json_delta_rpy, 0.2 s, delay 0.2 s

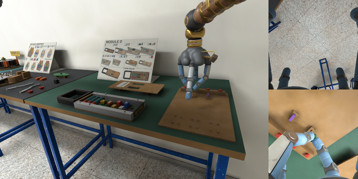R 683 -421 52, 1 -4 -100, 3 100 -4, 0, tips 0 -10 178, 129 0 170, 0 9 178, -129 0 170. L 249 867 216, 0 0 -100, 0 -100 0, 195, tips 0 110 179, 110 0 179, 0 -110 179, -110 0 179. Base. Camera -25 -467 306, 84 41 -35, 42 -91 -6

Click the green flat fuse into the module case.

{"right": {"position": {"x": -28.8, "y": 32.3, "z": 1.6}, "index": {"index_x": -3.9, "index_y": 0.0, "index_z": 1.2}, "ring": {"ring_x": 2.2, "ring_y": 0.0, "ring_z": 0.9}}}
